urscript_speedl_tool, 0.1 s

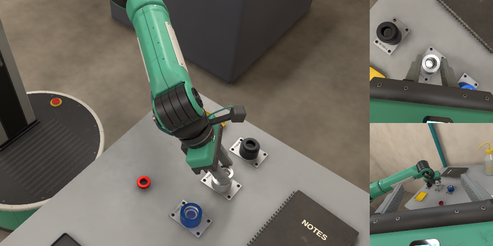R -311 526 442, 100 7 7, 5 22 -97, 110. L 113 787 519, 50 86 -7, -16 1 -99, 35. Camera 845, 3 77 63, 100 -4 0

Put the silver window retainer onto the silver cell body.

speedl(in_tool([0.000, 0.000, 0.000, 0.00, 0.00, 0.00]), a=5) # right
rq_move(0) # right
speedl(in_tool([-0.006, 0.000, -0.002, 0.00, 0.00, 0.00]), a=5) # left
rq_move(197) # left
